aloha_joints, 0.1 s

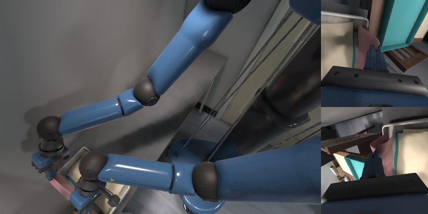R joints -6 36 60 18 -66 -123, 744 -87 137, 46 32 -83, -67 -48 -56, 2. L joints -26 25 77 -30 -84 -30, 636 66 125, 46 33 -83, 67 48 56, 2. Torso joints 713. Base. Camera 393 155 748, -18 -53 -83, -94 33 -1
[-0.456, 0.433, 1.339, -0.521, -1.471, -0.524, 0.03, -0.100, 0.633, 1.039, 0.308, -1.153, -2.143, 0.02, 0.713, 0.000, 0.000, 0.000]

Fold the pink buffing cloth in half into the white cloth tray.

[-0.477, 0.414, 1.357, -0.527, -1.481, -0.506, 0.02, -0.090, 0.595, 1.095, 0.312, -1.173, -2.149, 0.02, 0.713, 0.000, 0.000, 0.000]
